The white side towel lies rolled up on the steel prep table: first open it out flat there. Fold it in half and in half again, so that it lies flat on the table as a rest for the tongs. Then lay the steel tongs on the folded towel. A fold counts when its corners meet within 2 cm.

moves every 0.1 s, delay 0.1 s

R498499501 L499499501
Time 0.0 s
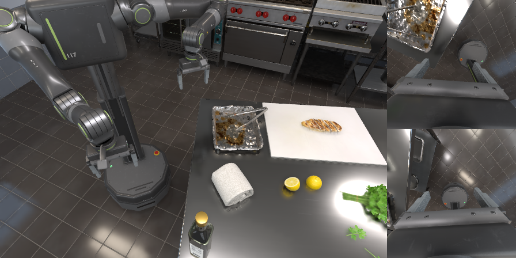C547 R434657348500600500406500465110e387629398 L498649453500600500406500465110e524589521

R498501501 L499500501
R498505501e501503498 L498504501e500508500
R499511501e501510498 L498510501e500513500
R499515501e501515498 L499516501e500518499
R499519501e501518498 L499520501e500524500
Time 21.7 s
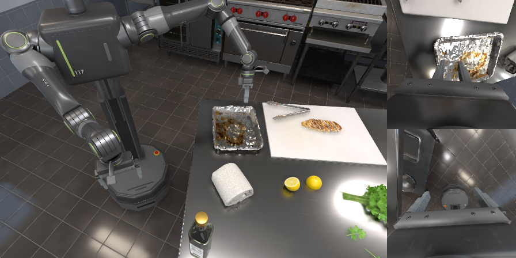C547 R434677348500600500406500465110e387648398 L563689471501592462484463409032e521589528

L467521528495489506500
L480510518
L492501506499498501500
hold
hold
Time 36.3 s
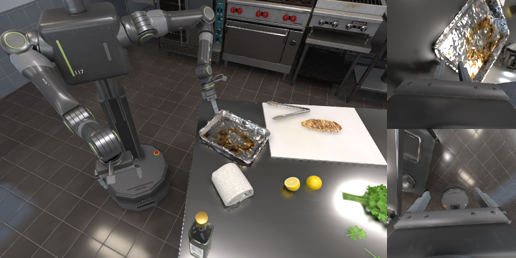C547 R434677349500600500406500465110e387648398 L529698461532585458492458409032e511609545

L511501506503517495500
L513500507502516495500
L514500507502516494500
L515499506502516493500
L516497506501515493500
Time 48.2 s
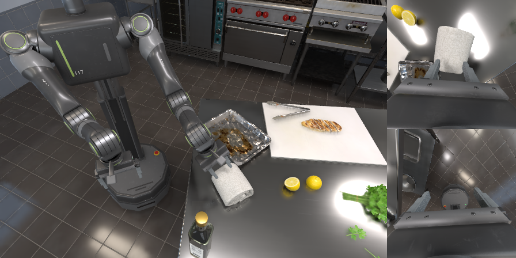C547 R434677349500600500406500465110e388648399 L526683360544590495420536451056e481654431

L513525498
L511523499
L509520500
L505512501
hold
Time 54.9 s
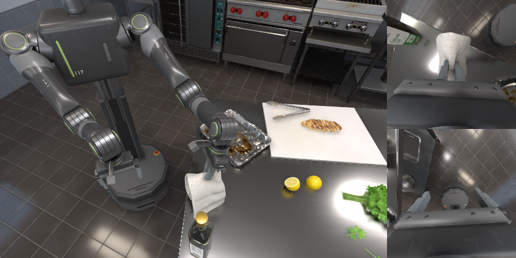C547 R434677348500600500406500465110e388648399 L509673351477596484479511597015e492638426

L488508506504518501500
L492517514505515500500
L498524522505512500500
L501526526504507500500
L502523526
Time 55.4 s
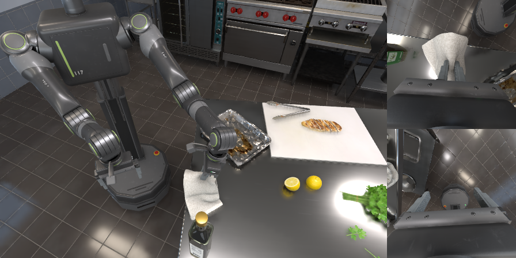C547 R434677348500600500406500465110e388648399 L506682357473596499506503600014e490637424

L501521526501501500500
L500520526502501500500
L501521526
L501520524501500500540
L500513515501500500540
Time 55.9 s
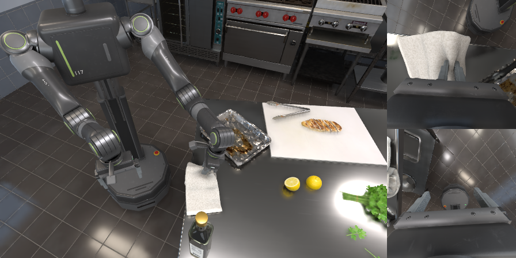C547 R434677348500600500406500465110e388648399 L508695371474596501507501600014e491650436

L499505506501500500540
L498501502501500500540
L498501501501501500534
hold
L498500500
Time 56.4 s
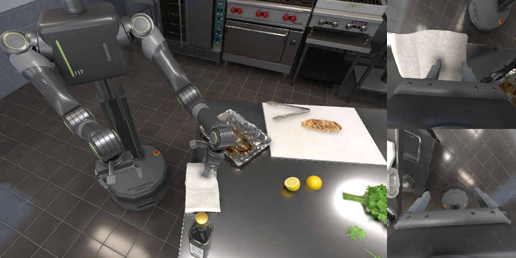C547 R434677349500600500406500465110e388648399 L508697373474596502508500600054e492653439

hold
L498498500500499500500
L498486497497498500500
L497473493493498500500
L497466491491498501500
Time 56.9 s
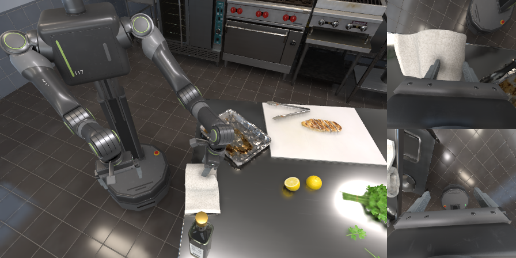C547 R434677348500600500406500465110e388648399 L508693372474596498506504600056e492653439

L498467493492498501500
L498478496495498500500
hold
hold
hold
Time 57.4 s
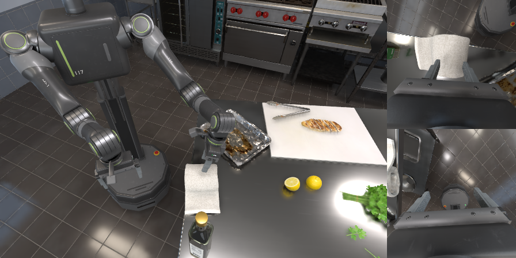C547 R434677349500600500406500465110e388648399 L507683369473596488503513599056e496651441

hold
hold
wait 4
L510503516501494496476
L521507532502489491500
L525508540502487489500
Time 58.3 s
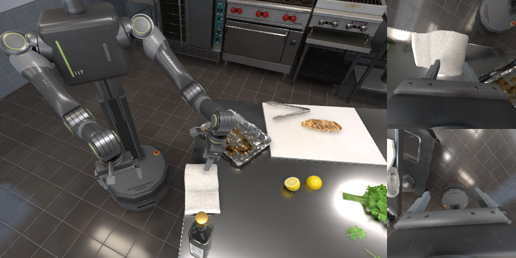C547 R434677348500600500406500465110e388648399 L511684374478597488498512599056e497653444

L524507540502487490500
L522506540502487490500
L520504540502487488500
L518502542502487488500
L516500544502488488500
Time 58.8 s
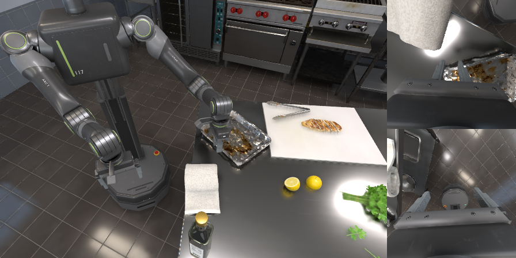C547 R434677348500600500406500465110e387648399 L524688396502599488475512596032e503659466

L514498545502489488500
L511497546501489487500
L507495547500490487500
L503492548499491487500
L499490549499491486500
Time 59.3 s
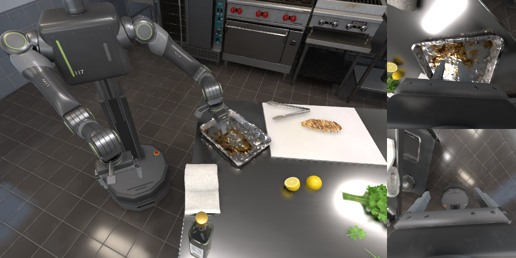C547 R434677349500600500406500465110e387648399 L530686421528596493459519589032e507659491

L494489548499492486500
L489487546498494487500
L485486544496496488500
L480485542496498490500
L478485537496499492500
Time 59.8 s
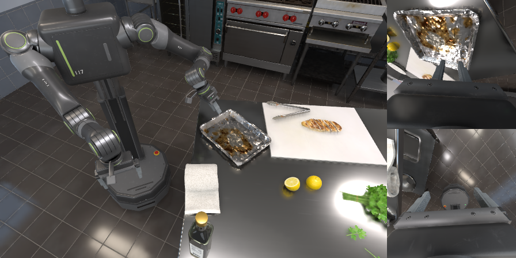C547 R434677348500600500406500465110e387648398 L525680446552585492456535583032e508650519

L486490522497499495500
hold
hold
L499500499
hold
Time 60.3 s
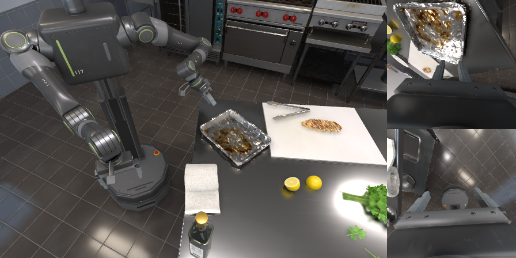C547 R434677348500600500406500465110e387648398 L521676454557582490457540581032e508643529

R498503502e501503499 L498503501e500506498
R498512502e501511499 L498512502e500514498
R498520501e500518499 L499520501e499522499
R499524500e500520499 L499524500e496527499
R499525500e500520499 L499524500e495528499
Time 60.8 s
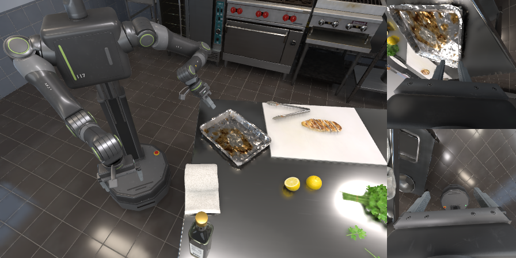C547 R434683349500600500406500465110e387653399 L521683454557582490457540581032e507649530

R498521501e500519499 L499521501e498524499
R498518501e501518499 L499518501e501520498
R499516501e501517498 L499516501e503517498
R499511501e502514497 L498511501e508510497
hold
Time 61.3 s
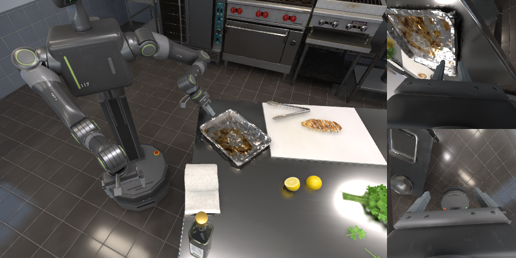C547 R434695349500600500406500465110e387665399 L521695454557582490457540581032e506661530

L499499500
hold
hold
hold
L503505500
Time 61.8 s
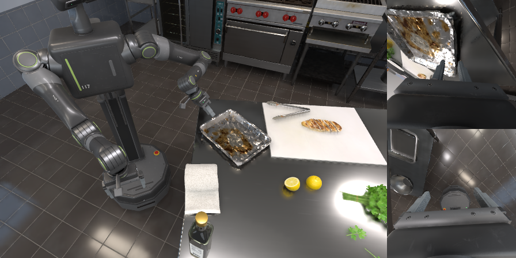C547 R434695348500600500406500465110e387667398 L521695454557582490457540581032e508662529

L507510500
L508512500
L507512499
L507512499
L508512500501500499500
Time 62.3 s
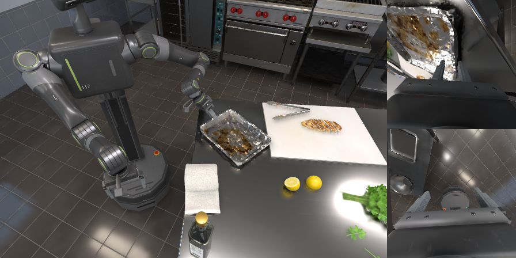C547 R434695348500600500406500465110e387667398 L525701453556582490457540581032e505664530

L508511500
L507510499
L504506500
hold
hold
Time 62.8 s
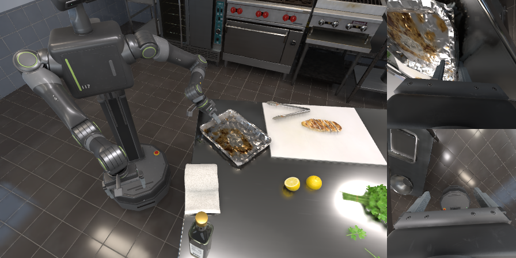C547 R434695348500600500406500465110e387667398 L529706453557581490458539582032e502668531

L499500501500500500497
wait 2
L499500501500500500496
hold
L499499500500500500497
hold
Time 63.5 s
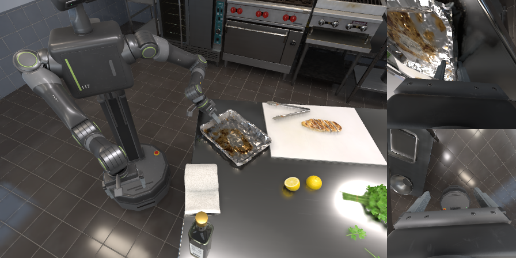C547 R434695349500600500406500465110e387667398 L529707453557582491457539582025e502668531

L499499500499500500497
hold
L499498500500500500497
hold
L499499500500500499497
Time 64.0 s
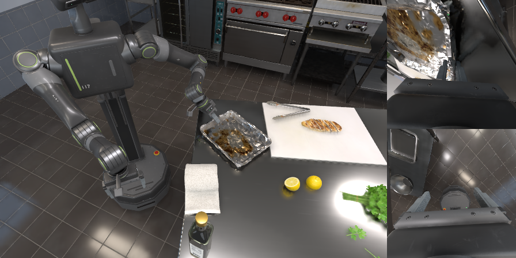C547 R434695349500600500406500465110e387667398 L529707453557582490457539581019e502668531

L499499501
L499499501500501500497
hold
L498498501500500500500
hold
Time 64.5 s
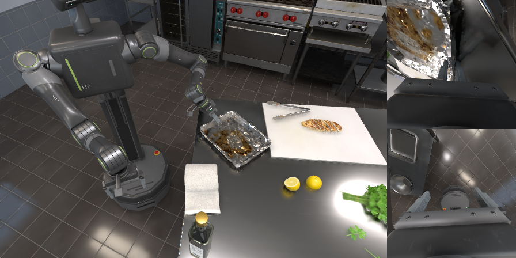C547 R434695348500600500406500465110e387667398 L529707453557582490457539582016e502668531

hold
hold
L499499500
L504499498500505499500
L512498494500512499500
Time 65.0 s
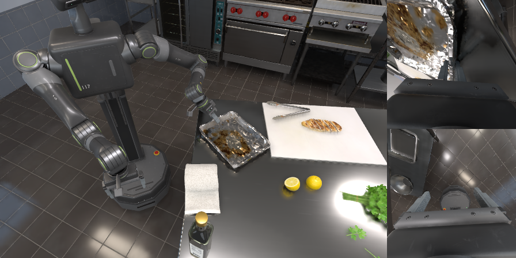C547 R434695348500600500406500465110e387667398 L529707453557582490458539582015e502668531

L519497490500517499500
L522497488500519500500
L522497487499519500500
L522497485499518499500
L523497483500517499500
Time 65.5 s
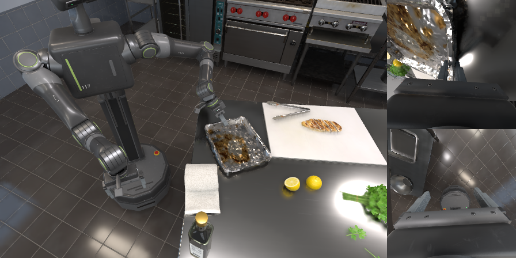C547 R434695348500600500406500465110e387667398 L540706446551582473485539591015e512650534

L523497483500516500500
L524498482499516500500
L523498481499516499497
L521497480500516499508
L519497479500513500500
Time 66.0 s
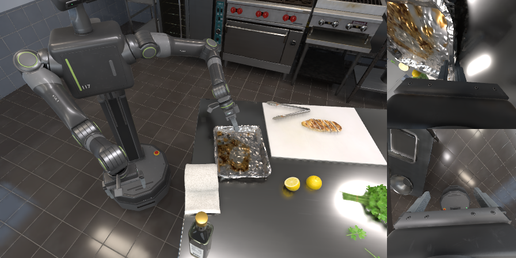C547 R434695348500600500406500465110e387667398 L554706436541581458514540591015e516644530

L517498476500512500500
L516498475500512499500
L510498480499510499508
L503498491
hold
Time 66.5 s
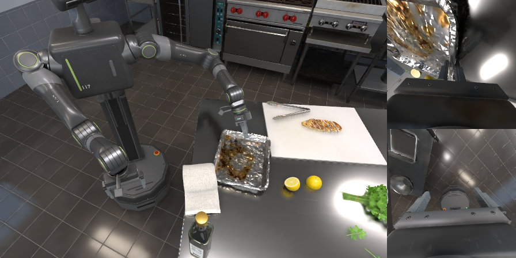C547 R434695348500600500406500465110e387667398 L563706424532581451531540586014e517653519

hold
hold
L498498501500501500500
hold
L499499500500501500508
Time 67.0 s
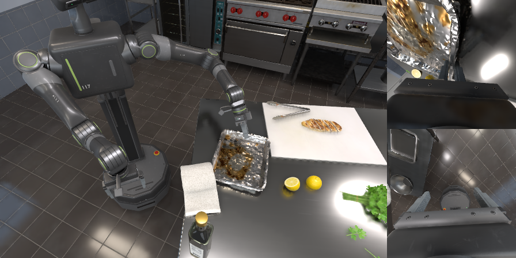C547 R434695348500600500406500465110e387667398 L563706424531582451532539586013e518653519

hold
L498498501
hold
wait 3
L499498501499494499500
L500498500499489499500
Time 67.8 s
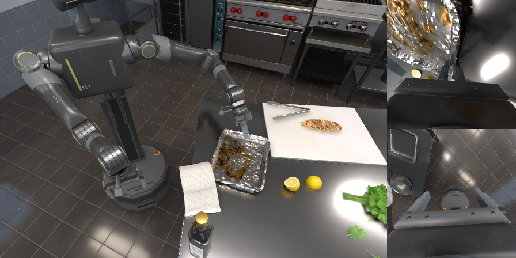C547 R434695348500600500406500465110e387667398 L563706424531582451532539586013e518653519

L500498497499488500500
L501499495499489500500
L501499493500492500500
L500498493500494500508
L500498496
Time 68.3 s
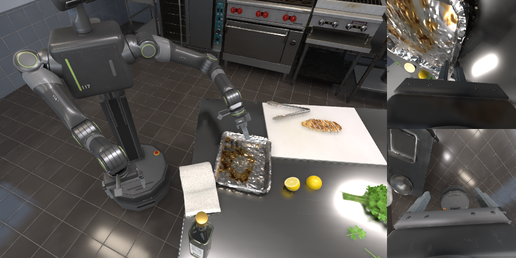C547 R434695348500600500406500465110e387667398 L564706422540581457516540590014e516659515

hold
hold
L498498501500499500500
hold
hold
